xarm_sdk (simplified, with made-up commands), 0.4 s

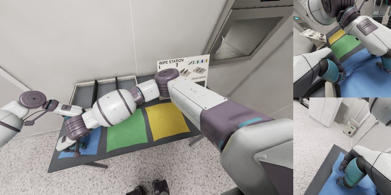R 404 331 21, 0 0 -100, 12 99 0, 23, tips 21 26 154, 29 70 154, 6 69 154. L 557 305 59, 3 -1 -100, 10 99 -1, 0, tips 20 -49 154, 30 -60 154, 5 -61 155. Base. Head -15 52. Camera 185 -20 644, 60 -16 -78, -26 -97 0
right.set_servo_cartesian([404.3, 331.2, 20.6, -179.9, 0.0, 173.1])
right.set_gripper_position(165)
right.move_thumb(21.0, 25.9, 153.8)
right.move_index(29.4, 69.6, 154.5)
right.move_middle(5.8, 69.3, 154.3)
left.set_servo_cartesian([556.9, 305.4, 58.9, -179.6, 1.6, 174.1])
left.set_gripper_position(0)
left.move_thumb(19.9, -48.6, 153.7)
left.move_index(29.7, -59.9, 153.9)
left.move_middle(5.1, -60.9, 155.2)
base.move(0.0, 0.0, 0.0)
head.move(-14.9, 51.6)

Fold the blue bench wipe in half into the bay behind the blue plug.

right.set_servo_cartesian([405.3, 336.5, 17.5, -180.4, 0.1, 173.1])
right.set_gripper_position(12)
right.move_thumb(21.8, 31.3, 153.0)
right.move_index(29.4, 62.5, 154.5)
right.move_middle(5.8, 61.1, 154.5)
left.set_servo_cartesian([557.3, 306.0, 58.6, -179.5, 1.6, 174.1])
left.move_thumb(23.0, -65.5, 147.8)
left.move_index(28.8, -49.9, 149.9)
left.move_middle(6.7, -55.2, 151.7)
base.move(0.0, -0.1, 0.0)
